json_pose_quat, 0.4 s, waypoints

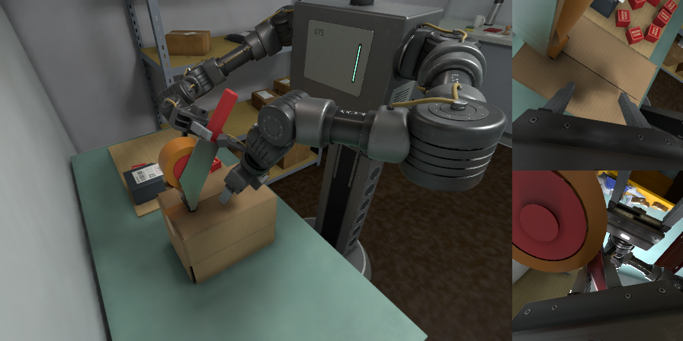R 557 30 378, 2 99 10, -82 8 -56, 22. L 527 58 225, 13 -49 -86, -96 -27 1, 80. Base. Camera 797 508 695, -47 -63 -62, -79 61 -2
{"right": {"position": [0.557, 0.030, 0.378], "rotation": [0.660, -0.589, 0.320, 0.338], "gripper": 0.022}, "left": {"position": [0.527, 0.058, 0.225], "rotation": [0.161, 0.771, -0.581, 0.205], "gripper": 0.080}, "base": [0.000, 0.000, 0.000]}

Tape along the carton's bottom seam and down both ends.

{"right": {"position": [0.441, 0.040, 0.347], "rotation": [0.687, -0.639, 0.233, 0.257], "gripper": 0.000}, "left": {"position": [0.550, 0.084, 0.207], "rotation": [0.206, 0.647, -0.710, 0.187]}}
